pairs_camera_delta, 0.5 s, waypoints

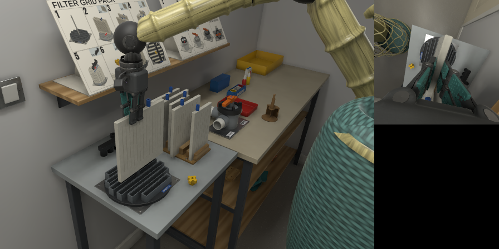R -164 -28 900, -6 87 50, -82 -32 47, 13. Camera 734, 6 -87 -49

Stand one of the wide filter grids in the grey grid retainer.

position x=-1 y=+24 z=+16 rotation rx=-0.1 ry=+0.0 rz=+0.1 grip=-13
